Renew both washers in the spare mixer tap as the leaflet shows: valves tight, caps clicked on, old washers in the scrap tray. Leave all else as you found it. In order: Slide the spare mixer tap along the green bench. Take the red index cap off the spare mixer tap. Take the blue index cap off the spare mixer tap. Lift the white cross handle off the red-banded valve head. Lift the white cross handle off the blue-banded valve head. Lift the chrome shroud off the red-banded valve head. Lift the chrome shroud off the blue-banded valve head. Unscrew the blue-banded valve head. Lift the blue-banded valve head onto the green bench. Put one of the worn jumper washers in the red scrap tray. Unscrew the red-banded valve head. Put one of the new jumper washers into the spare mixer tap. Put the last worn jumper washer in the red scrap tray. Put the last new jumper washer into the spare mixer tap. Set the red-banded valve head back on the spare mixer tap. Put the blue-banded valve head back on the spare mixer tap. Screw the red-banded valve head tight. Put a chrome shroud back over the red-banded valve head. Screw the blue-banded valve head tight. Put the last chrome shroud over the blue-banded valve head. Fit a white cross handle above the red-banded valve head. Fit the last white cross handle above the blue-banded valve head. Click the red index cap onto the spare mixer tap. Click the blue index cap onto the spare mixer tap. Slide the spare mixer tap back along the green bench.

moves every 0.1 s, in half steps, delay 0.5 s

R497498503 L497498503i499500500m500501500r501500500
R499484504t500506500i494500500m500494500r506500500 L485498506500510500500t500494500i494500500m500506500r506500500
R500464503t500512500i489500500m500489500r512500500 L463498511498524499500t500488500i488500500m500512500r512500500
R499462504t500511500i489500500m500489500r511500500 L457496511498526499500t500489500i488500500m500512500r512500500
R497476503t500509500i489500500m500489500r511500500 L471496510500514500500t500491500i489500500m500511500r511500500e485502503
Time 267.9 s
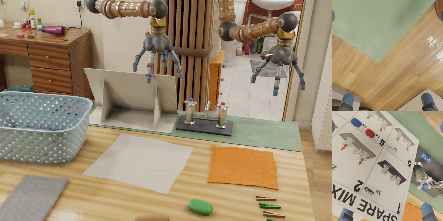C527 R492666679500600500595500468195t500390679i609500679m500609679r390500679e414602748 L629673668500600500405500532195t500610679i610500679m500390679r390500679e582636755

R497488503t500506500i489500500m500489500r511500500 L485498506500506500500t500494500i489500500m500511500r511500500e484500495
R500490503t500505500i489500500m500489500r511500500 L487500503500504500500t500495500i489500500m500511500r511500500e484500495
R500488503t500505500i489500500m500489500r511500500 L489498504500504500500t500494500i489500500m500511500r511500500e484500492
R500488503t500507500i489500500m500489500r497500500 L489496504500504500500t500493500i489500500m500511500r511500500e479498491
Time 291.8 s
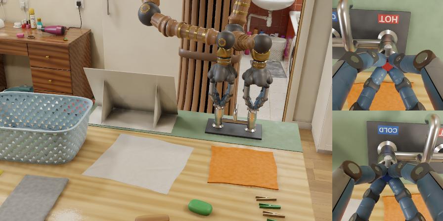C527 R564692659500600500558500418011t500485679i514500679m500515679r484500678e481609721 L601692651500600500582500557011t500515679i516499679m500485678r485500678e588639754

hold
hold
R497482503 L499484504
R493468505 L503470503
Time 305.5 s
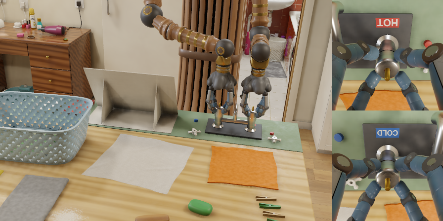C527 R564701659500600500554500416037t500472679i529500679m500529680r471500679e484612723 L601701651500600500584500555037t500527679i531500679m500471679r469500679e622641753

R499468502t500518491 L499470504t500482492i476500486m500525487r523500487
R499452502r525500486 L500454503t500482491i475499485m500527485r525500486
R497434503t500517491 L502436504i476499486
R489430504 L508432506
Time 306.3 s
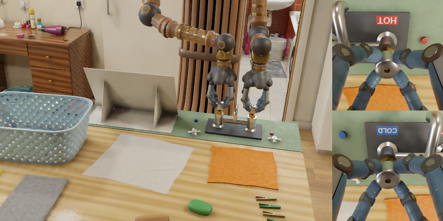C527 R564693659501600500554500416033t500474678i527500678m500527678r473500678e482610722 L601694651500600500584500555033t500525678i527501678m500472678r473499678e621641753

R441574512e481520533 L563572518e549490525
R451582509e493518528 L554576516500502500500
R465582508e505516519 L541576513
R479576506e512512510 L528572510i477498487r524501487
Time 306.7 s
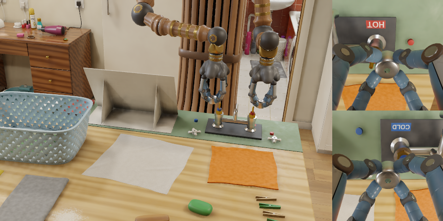C527 R553690661501600500554499416034t500474678i527500678m500527678r473500678e473611725 L611691654500600500584500555033t500525678i526501678m500472678r473499678e627640754

R489560504 L515558507
R495546503 L505544504
R497528503 L497528503
R500514503 L497514503
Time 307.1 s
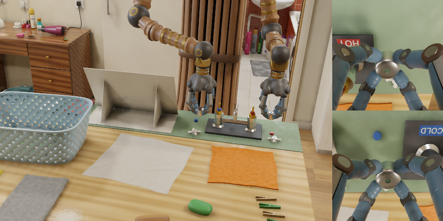C527 R541708662501600500554500416034t500474678i527500678m500527678r473500678e468616733 L625708657500600500584500554033t500525678i526501678m500472678r473499678e639638760

hold
L500500503
Ri476502487
hold
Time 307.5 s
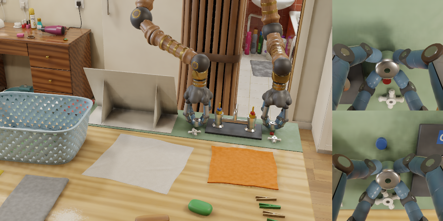C527 R540721663500600501554500416033t500474678i527500678m500527678r473500678e471618735 L628721658500600501584500554033t500525678i527501678m500472678r473500678e640637761

R499500502t500513493i481501490m500480490r519500490 Lt500487493i482498491m500521489r518501490
R499500502499502502500t500504498i493500497m500493497r507500497 Lt500495498i494499497m500507497r506500497
Rt500499500i500499500m500501500r499500500 L499500502500498500500t500501500i501500500m500499500r499500500
R499500502500502500500t500499500i501500500m500501500r499500500 Li501500500m500499500r499500500
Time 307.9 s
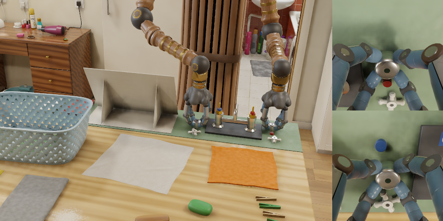C527 R540722663500600500554500416033t500474678i527500678m500527678r473500678e471618735 L628722658500600500584500554033t500525678i527500678m500472678r473500678e640637761

Rt500498500i502500500m500502500r499500500 L499500502500498500500t500502500i501500500m500499500r498500500
R497500503500502500500t500498500i502500500m500502500r498500500 Lt500502500i502500500m500498500r498500500
R499498504t500494500i506500500m500506500r494500500 L499498502500498500500t500507500i505500500m500495500r494500500
R499490504500502500500t500489500i511500500m500510500r489500500 L499488504t500509500i509500500m500493500r493501500
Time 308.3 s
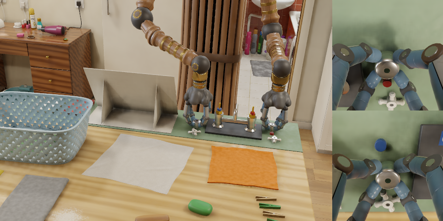C527 R540722663500600500554500416035t500473678i527500678m500528679r473500678e472618735 L628722658500600500584500554035t500526678i527500678m500471679r473499678e640637761

R499478502t500491500i509500500m500508500r491500500 L499478504t500507500i506500500m500495500
R499464502498504499500 L500462503
R500454503500514500500m500502500 L497450503r498500501
R500450503500542500500e496502505 L497448503
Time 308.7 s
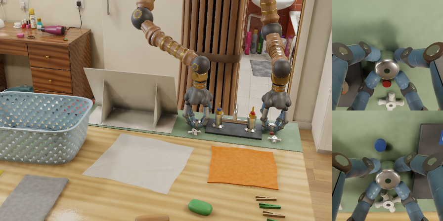C527 R540722663500600500553500415040t500471679i530499679m500530679r470500679e472618735 L628722658500600500583500555040t500529678i530500678m500469679r470499678e639638761

R502448501500570500500e504510514 L499456502
R504446501500584500500e516518518 L500474503
R509444502500590500500e523518519 L499490502
R513444503500592500500e528516513
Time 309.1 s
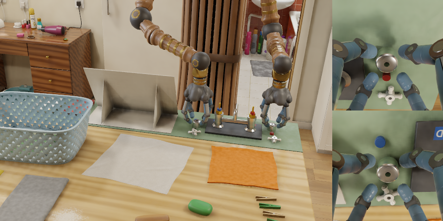C527 R540716663500600500550499413058t500461679i539499679m500539679r461500679e470618736 L628716658500600500583500556053t500536678i536500678m500464679r464500678e640637761

R517444501500594500500e532514508
R521448499502594501500e537510502
R528452497502592501500e542506496
R538458498499592502500e545504493
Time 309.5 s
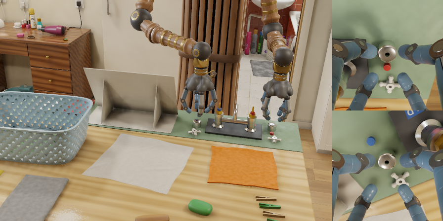C527 R540704662500600500498500400059t500461679i540499679m500539679r461500679e470621739 L628708658500600500583500556053t500537678i536500678m500464679r463500679e641637762

R544464497499592502500e546500488
R548474495500592500500e548498485
R551482495500590500500e548496485
R549494497499584502500e544496487
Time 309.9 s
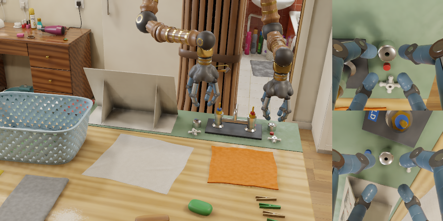C527 R545692662500600500432500426059t500461679i540499679m500539679r461500679e477624742 L628708658500600500583500556053t500537678i536500678m500464679r463500679e640637762

R544504497497576500500e539496490
R533510498498560499500
R518512500498544499500
R507508501497524500500 L499498504
